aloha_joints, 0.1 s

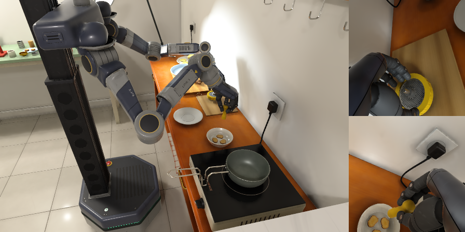R joints 55 61 -71 101 35 -87 46, 542 -272 163, 0 0 -100, 97 -26 0, 5, tips 15 34 124, 24 55 125, 6 54 125, -10 43 56, -22 42 51. L joints 16 58 -52 51 71 -70 -53, 611 59 58, -1 0 -100, -34 94 1, 52, tips 11 -14 124, 21 -78 125, 5 -84 127, -12 -80 122, -28 -82 109. Torso joints 540. Base. Camera 195 -991 688, 15 80 -58, 98 -20 -2
[0.281, 1.013, -0.911, 0.891, 1.234, -1.227, -0.916, 0.55, 0.011, -0.014, 0.124, 0.021, -0.078, 0.125, 0.005, -0.084, 0.127, -0.012, -0.080, 0.122, -0.028, -0.082, 0.109, 0.956, 1.060, -1.232, 1.771, 0.604, -1.522, 0.803, 0.06, 0.015, 0.034, 0.124, 0.024, 0.055, 0.125, 0.006, 0.054, 0.125, -0.010, 0.043, 0.056, -0.022, 0.042, 0.051, 0.540, 0.000, 0.000, 0.000]

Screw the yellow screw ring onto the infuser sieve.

[0.298, 0.870, -0.841, 1.126, 0.850, -1.154, -0.382, 0.53, 0.014, -0.015, 0.124, 0.021, -0.079, 0.125, 0.004, -0.080, 0.125, -0.012, -0.080, 0.122, -0.028, -0.082, 0.109, 0.955, 1.059, -1.234, 1.766, 0.602, -1.519, 0.803, 0.00, 0.017, 0.045, 0.121, 0.022, 0.048, 0.123, 0.006, 0.049, 0.123, -0.010, 0.042, 0.056, -0.021, 0.042, 0.052, 0.540, 0.000, 0.000, 0.000]
